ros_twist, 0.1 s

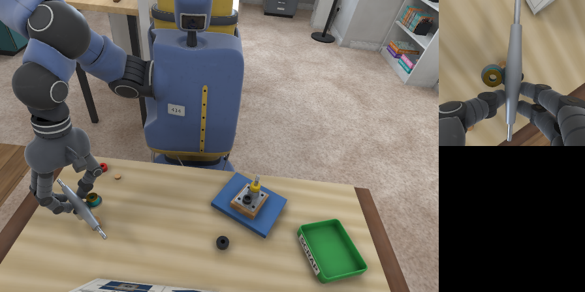R 643 -222 104, 11 -5 -99, 72 -68 12, 14, tips 0 -19 175, 15 19 178, -15 17 177. Camera 1000 58 625, -72 6 -69, 0 100 8

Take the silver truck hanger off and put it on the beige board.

twist: {linear: {x: -0.001, y: -0.028, z: -0.016}, angular: {x: 0.00, y: 0.00, z: 0.00}}
gripper: {position: 0.000}
thumb: {thumb_x: 0.000, thumb_y: 0.000, thumb_z: 0.000}
index: {index_x: 0.000, index_y: 0.000, index_z: 0.000}
middle: {middle_x: 0.000, middle_y: 0.000, middle_z: 0.000}
